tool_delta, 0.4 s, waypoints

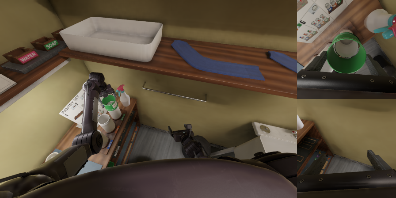R 199 663 259, -10 62 78, 99 0 12, 104. L -304 600 450, 0 100 0, 88 0 47, 96. Base. Head -7 53. Camera 1649, 0 80 60, 100 0 0

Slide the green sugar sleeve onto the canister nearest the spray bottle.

R500500500500500500500 L500499548500500500499 B500500500
